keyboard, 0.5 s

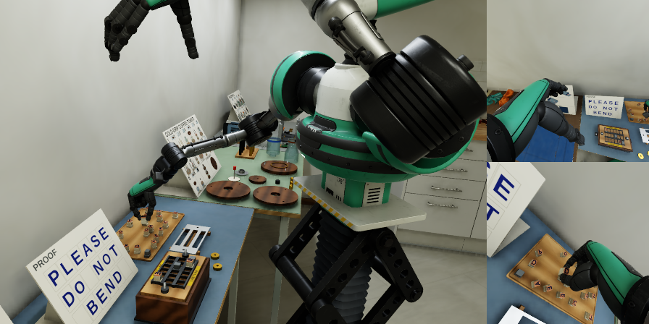R -274 516 1002, 6 100 6, -99 5 9, 2, tips 15 34 124, 16 59 126, 7 44 65, -10 41 58, -22 41 52. L -134 15 582, -12 94 33, 94 0 34, 96, tips 15 12 123, 21 -106 124, 4 -106 125, -13 -107 122, -28 -104 102. Base. Camera 611, 2 31 95, 100 -6 0

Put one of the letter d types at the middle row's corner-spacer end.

R> d35 r22 s51 k1 q43 l6 x2 middle 0 1 -1 ring -1 0 0 little 0 1 -1
